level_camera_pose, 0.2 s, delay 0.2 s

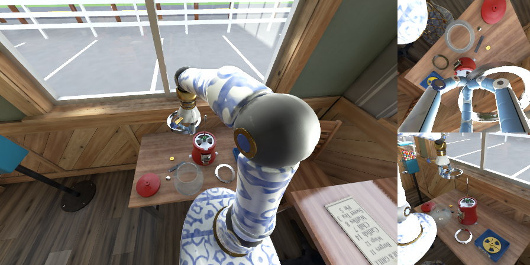R -41 454 405, -1 100 0, -44 0 90, 3, tips 0 -1 142, 6 12 135, -6 13 135. Base. Head -7 49. Camera 882, 0 75 66, 100 0 0
R490613351499600500456500590003t500500500i500500500m500500500 B500500500 E500500

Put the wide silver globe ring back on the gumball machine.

R504605361499600500471499596002t500522481i497489496m503488496
